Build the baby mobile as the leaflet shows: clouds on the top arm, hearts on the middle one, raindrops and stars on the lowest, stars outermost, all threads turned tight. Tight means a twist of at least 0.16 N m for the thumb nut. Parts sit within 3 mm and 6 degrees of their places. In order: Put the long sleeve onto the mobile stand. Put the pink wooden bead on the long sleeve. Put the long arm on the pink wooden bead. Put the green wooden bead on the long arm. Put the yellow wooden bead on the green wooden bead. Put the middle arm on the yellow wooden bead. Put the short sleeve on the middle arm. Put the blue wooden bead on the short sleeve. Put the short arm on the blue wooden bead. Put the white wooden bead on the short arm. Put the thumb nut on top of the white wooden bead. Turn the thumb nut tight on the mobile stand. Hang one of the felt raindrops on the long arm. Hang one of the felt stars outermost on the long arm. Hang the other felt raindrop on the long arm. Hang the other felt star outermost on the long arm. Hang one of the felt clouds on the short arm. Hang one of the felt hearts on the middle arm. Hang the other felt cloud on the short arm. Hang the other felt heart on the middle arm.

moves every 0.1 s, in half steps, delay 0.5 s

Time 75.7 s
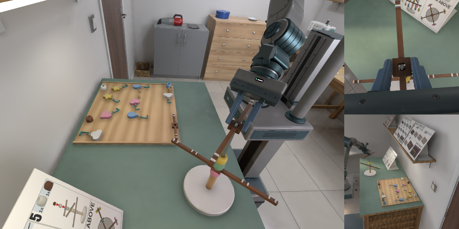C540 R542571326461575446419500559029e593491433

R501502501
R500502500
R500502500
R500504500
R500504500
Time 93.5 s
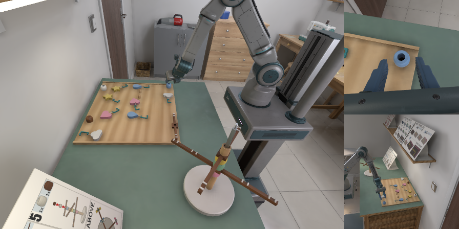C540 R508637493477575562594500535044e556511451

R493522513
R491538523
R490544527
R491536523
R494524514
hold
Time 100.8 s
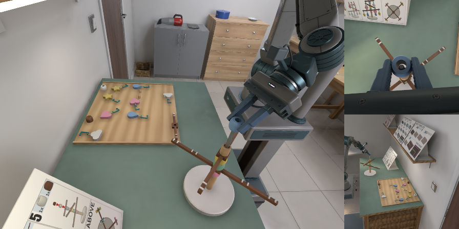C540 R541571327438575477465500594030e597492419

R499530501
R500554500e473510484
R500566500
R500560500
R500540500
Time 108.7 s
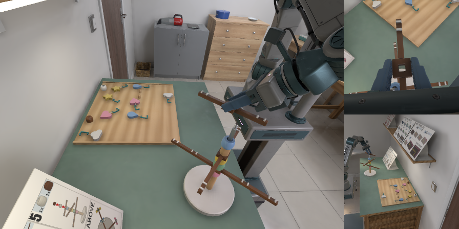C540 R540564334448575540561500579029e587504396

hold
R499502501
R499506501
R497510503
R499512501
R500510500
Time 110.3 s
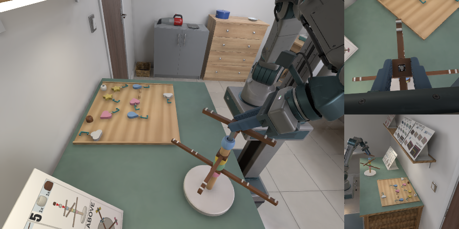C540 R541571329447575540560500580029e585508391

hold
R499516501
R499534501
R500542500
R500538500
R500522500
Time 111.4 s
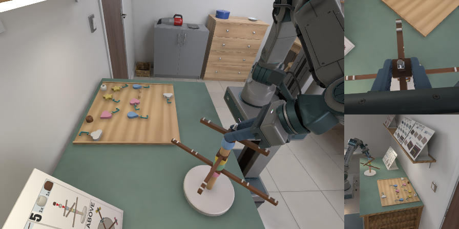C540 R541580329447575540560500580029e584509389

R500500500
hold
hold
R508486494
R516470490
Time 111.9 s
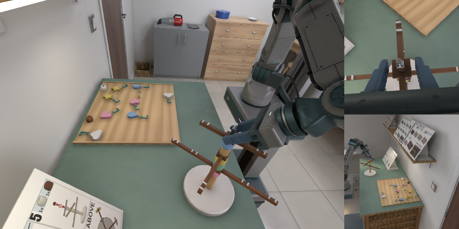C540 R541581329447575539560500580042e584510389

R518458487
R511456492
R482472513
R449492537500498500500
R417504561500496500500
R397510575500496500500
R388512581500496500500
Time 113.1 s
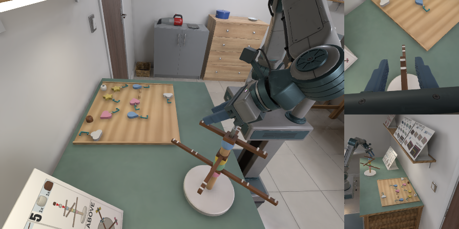C540 R526574340446575538558500581042e582505397

R397522589499494501500
R398524593
R400528595501496501500
R402530595501496501500
R408532598500494500500
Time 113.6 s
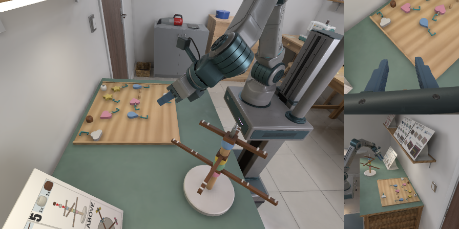C540 R493579365445575536555500584042e573503412

R411536600
R414538603500496500500
R416540603501494501500
R421542607
R424546607499496501500
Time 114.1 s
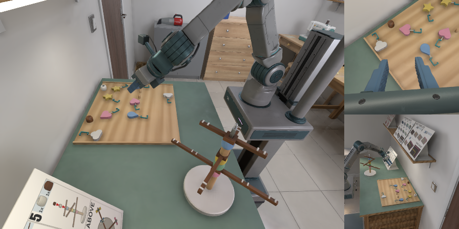C540 R469586388444575534552500586042e565506420

R428550606499496501500
R431552609501496501500
R435552610501494501500
R435554610
R436554612499496501500
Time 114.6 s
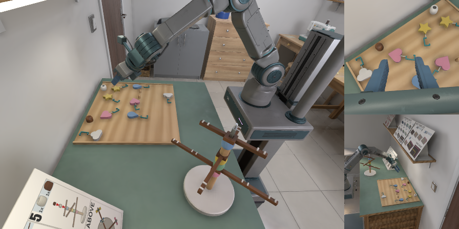C540 R447597416443575532548500588042e554513430

R436554609500496500500
R436554609501494501500
R438558607
R445570592499496501500
R456578569
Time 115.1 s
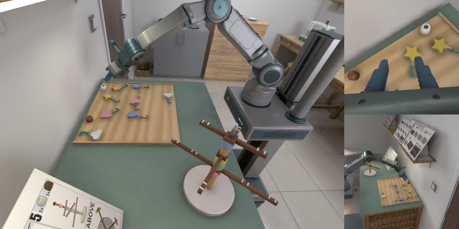C540 R427612448441575529545500590042e540529447

R470568538
R484548513
R494522500
R499506499501500501500
hold
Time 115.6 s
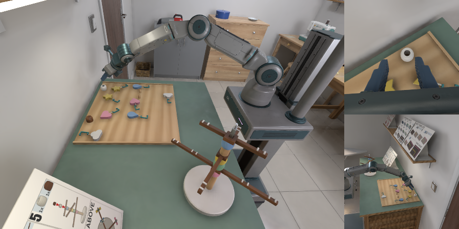C540 R413630474440575527541500591042e530553462

hold
hold
R500500500
R496506501
R492518503
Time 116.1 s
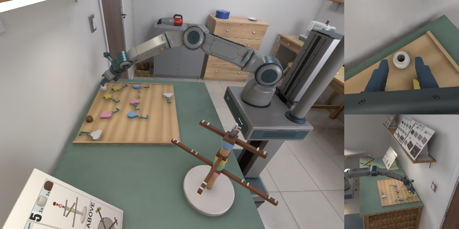C540 R411637476440575527541500591042e528560462

R486532506
R477540508
R477542508
R483532508
R490516504
hold
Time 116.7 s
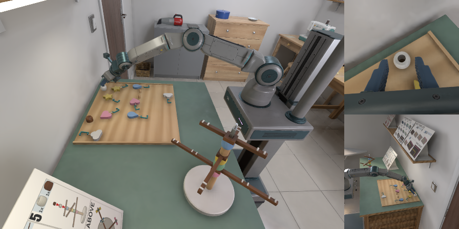C540 R409639477440575527541500591042e527565462

R500502500
hold
hold
hold
R500498500500500500460
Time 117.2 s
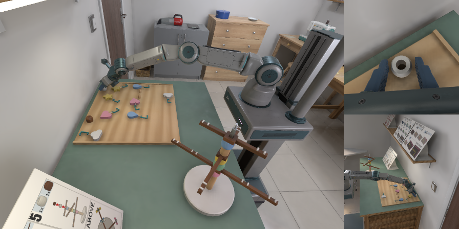C540 R405647479440575527541500591042e525578460

R500498500500500500460
R500500500500500500460
hold
hold
R500500500500500500490
R500500500500500500490
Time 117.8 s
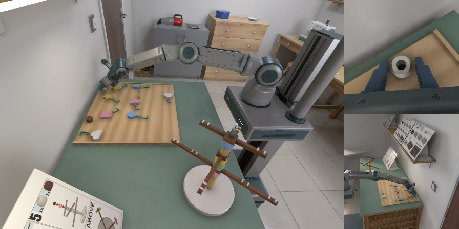C540 R405647479440575527541500591042e525577460

R500500500500500500490
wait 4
R500482500
R503460497500498500500
R510432484499496499500
R520414466500494497500
R537418435500488494500
R554434407500480492500
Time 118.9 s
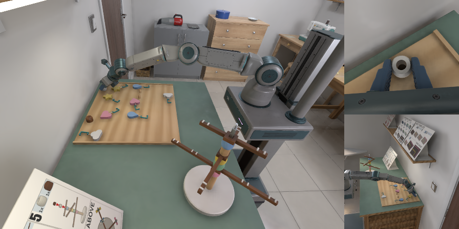C540 R405647479440575527541500591031e525577460

R564448391499476490500
R568454384499476490500
R568456381499476490500
R568454378499474490500
R568454381499474490500
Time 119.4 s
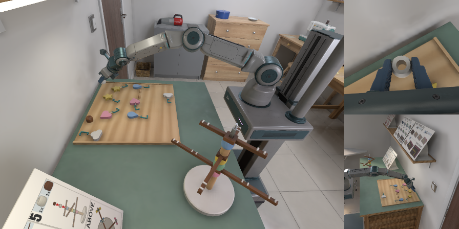C540 R411629468440576523534499594031e530552461

R571454384499474493500
R575454386497474494500e541440476
R578452388497474494500e542444477
R581452388499474496500e541450484
R584452391499472496500e541454487
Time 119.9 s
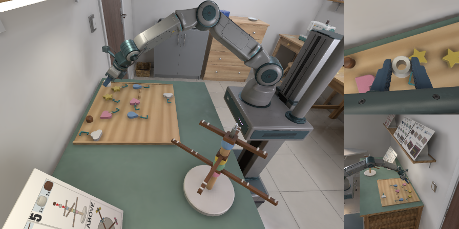C540 R428615438442581509512498599031e540530456

R586452394497472497500
R589450397497472497500
R592450400496474499500
R593452404496474499500
R598452405497472500500
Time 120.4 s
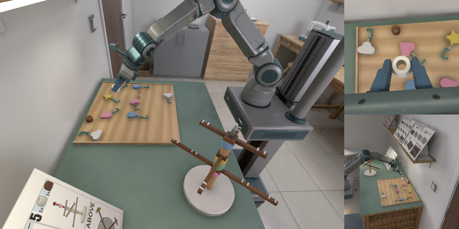C540 R447604411445583496491498600031e549518452

R600450408496472501500
R602450412496474501500
R603450414497474503500
R606452417496474504500
R609452419496474504500
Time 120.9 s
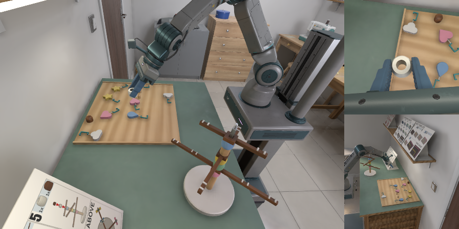C540 R473590381449583480464501593031e564504447

R609450422496474504500
R609450422494474506500
R609452425496476507500
R609456425496476507500
R603474422496480507500
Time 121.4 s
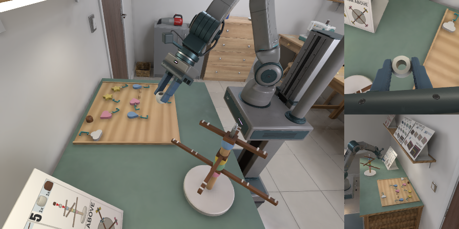C540 R498578360452581467445502583031e576497445

R591494427496486504500
R567508445497490503500
R537514466
R514510486
hold
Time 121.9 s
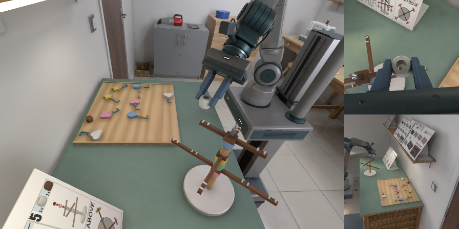C540 R530564338457576452426501567031e594490439

hold
hold
R500500500
R500504497
R500508497499500501500
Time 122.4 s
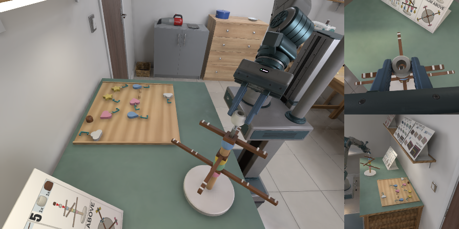C540 R542566327458575448422500563031e596490434

R500510497
R499510499
R500512500
R499512501
R500510500
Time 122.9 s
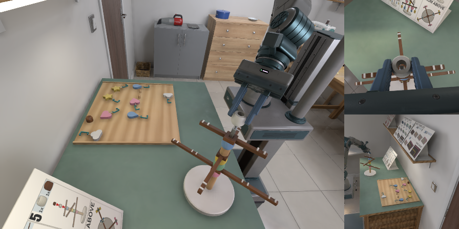C540 R542566327458575449422500563031e595490434

R500510500
R500510500
R500508500
R500506500
R499504501
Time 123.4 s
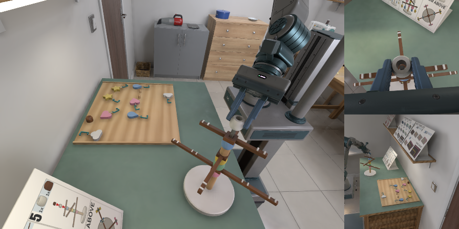C540 R542569327458574448422500563031e594490433

hold
R501500501
hold
hold
hold
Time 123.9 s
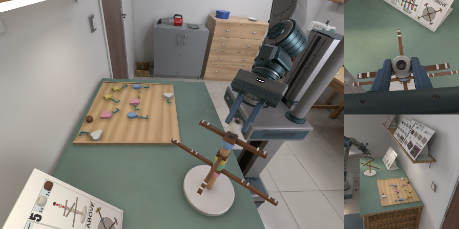C540 R542572326458574448422500563031e594491432

R500510500
R500522500
R500528500
R500524500
R500514500
R501506501500500500513
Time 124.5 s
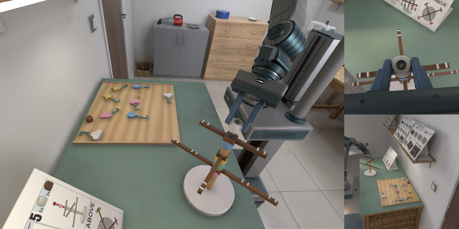C540 R542572327458574448422500563031e594491432

hold
hold
hold
hold
hold
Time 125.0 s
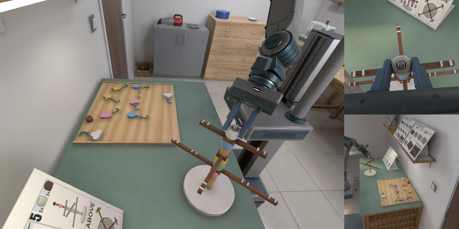C540 R542577327458574448422500563034e593491430

R504486507
R510472516
R514460525500502500500
R513454530e574484517
R493464533501504499500
R465482532503508497500e503498514
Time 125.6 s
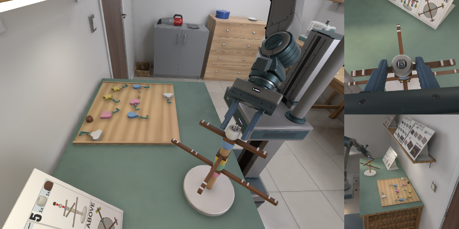C540 R542577327458574448422500563044e594491431

R429498542503514494500e446508528
R400508555504520493500e426512531
R387516565503524494500e429516523
R384524565503526494500e434518516
R383532566503526494500e436520510
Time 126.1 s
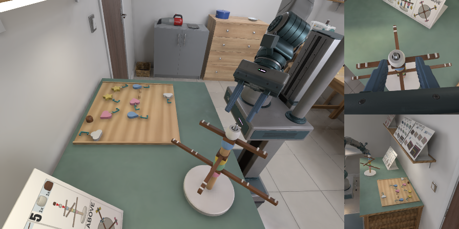C540 R543568334457575450424500565044e606488434

R384536565504526496500e435524506
R387542565504526496500e435528503
R388548564503526497500e435530500
R388552564501528499500e435532497
R391554564503528500500
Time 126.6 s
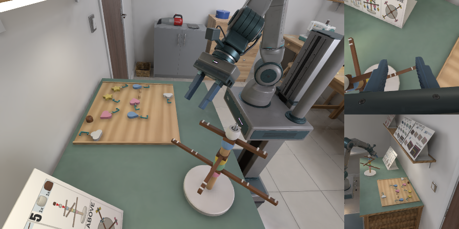C540 R512573351452579462440502580044e586493441

R394556561501526501500
R394558561501526501500
R392560559501526501500
R394562558500526503500
R395564559500526506500
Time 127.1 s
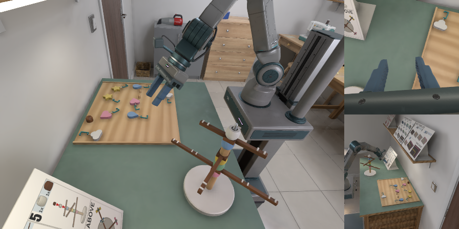C540 R485584367448582476460502591044e571499442

R395562559500524506500
R394562558500524506500
R394562558500526506500
R395562556499526507500
R397564555499524507500
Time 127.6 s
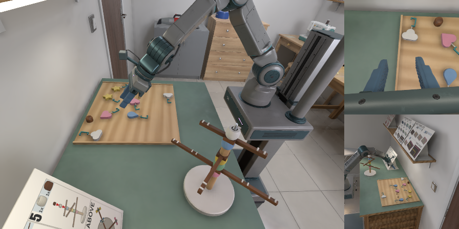C540 R454603385442581491485500599044e550515439

R408570549499520507500
R425580538499516507500
R449572523500510506500
R473552510
R490526501500502503500
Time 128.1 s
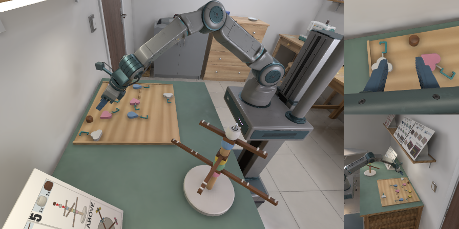C540 R427621401439579505508500600044e534538436

R497508500
hold
hold
R500502500
R493512501
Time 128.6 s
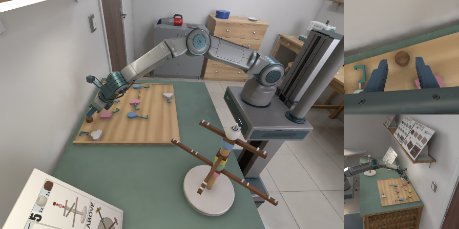C540 R415636407437577510516500599044e527556433

R489524503
R482538504
R476544504
R479538504
R486524503
R493510501
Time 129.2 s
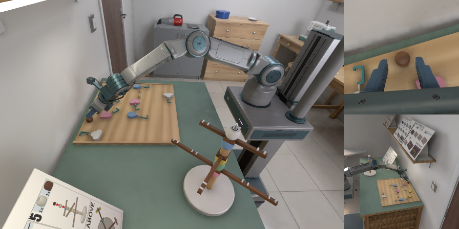C540 R414638407437577511516500599044e526558432

hold
hold
R500500500500500500460
R500500500500500500460
R501500499500500500468
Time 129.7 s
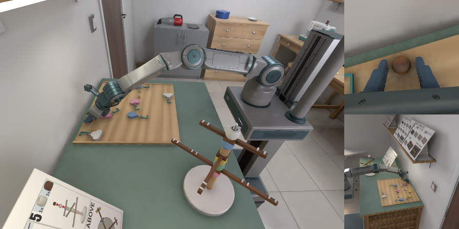C540 R410647408437577511516500599044e524571431

hold
hold
hold
R501486501
R507474499
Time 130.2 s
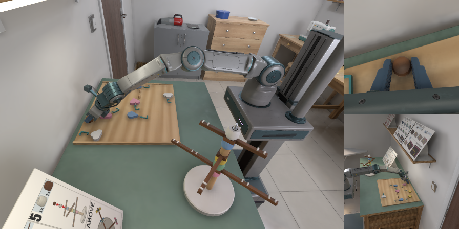C540 R409648408437577511516500599030e524572430

R523464492
R542466483
R571478472
R595494465
R609502462
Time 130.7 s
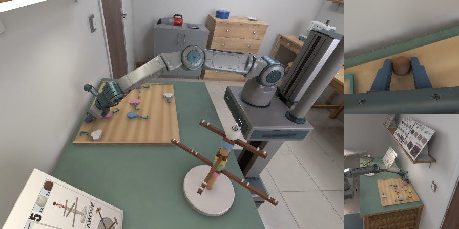C540 R410645408437577510516500599030e524569431

R612504462
R609504462
R603506462
R582514469
R557524477
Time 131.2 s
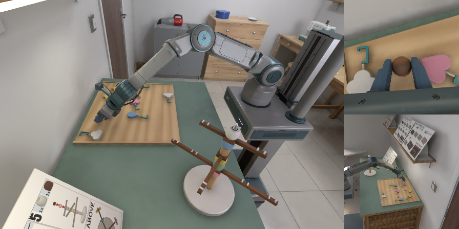C540 R427641401436576510516500599030e529550429

R528530489
R510530496
R501518499
R500506500500500500513
hold
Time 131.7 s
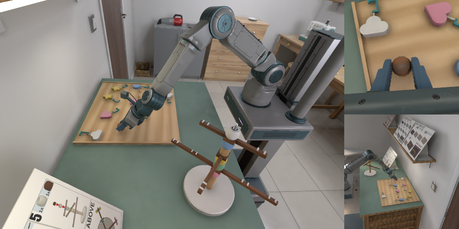C540 R452643392436576511516500599030e540533418

hold
hold
hold
hold
R508486497
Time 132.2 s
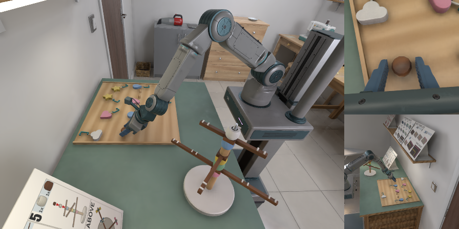C540 R455648391437577511516500599043e539535416

R521470496
R535448493500498500500
R542440492501496499500
R534452486511484494500
R516474479524470487500
R500492472534456480500
R494500469540444477500
